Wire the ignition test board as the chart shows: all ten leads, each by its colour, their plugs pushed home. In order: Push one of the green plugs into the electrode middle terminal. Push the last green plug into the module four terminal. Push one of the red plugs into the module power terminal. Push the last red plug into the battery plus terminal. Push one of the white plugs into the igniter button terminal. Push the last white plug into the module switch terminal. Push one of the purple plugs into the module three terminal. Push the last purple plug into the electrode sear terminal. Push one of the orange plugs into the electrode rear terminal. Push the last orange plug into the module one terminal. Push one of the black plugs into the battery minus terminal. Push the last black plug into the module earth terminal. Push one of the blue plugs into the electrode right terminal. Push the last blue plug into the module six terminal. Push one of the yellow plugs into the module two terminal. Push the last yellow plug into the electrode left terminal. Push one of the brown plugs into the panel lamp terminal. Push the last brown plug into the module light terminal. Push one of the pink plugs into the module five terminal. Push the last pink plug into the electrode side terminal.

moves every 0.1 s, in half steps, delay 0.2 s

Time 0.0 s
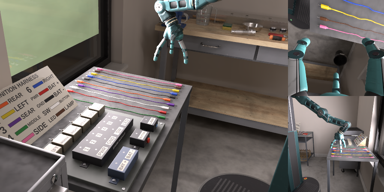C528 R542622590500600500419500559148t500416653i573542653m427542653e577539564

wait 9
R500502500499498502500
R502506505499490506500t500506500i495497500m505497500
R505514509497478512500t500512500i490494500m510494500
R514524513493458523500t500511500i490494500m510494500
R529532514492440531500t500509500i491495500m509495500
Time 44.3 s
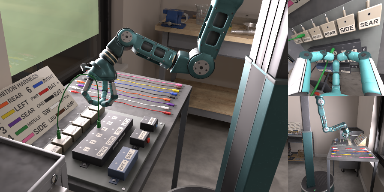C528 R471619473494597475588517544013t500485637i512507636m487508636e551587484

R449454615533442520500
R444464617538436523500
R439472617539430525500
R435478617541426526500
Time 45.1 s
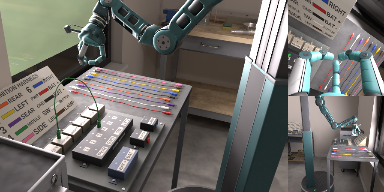C528 R447606518470595508520498598013t500484637i513507636m487508637e523571504

R460496561525456517500
R473498538519470511500
R484500523512484508500
R494500508505492504500
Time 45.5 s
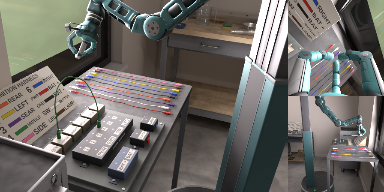C528 R437605534453587512484478596013t500484637i513507636m487508637e517563511

hold
hold
hold
R498502499
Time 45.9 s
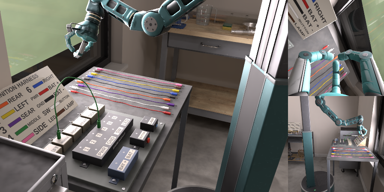C528 R436605536450586512479475594013t500484637i513507636m487508637e517563512

R498508499e498506499
R500520500e498520499
R500536500e500536500
R500548500e500544500
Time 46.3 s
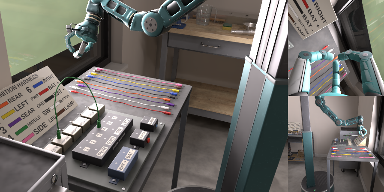C528 R436607536450586512479475594013t500484637i513507636m487508637e517564512

R500554500e501546498
R500550500e501544498
R500544500e500542500
R500540500e500542500
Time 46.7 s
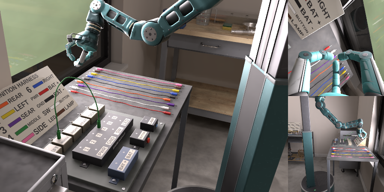C528 R436618536450586512479475594013t500484637i513507636m487508637e517574512

R500540500e500542500
R500542500e500542500
R500540500e500542500
R500542500e500542500
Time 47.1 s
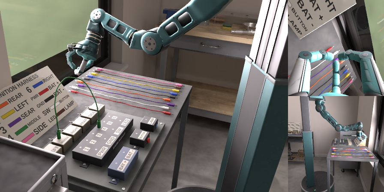C528 R436626536450586512479475594013t500484637i513507636m487508637e517582512

R500542500e500542500
R500538500e498542499
R500526500e497540501
R500512500
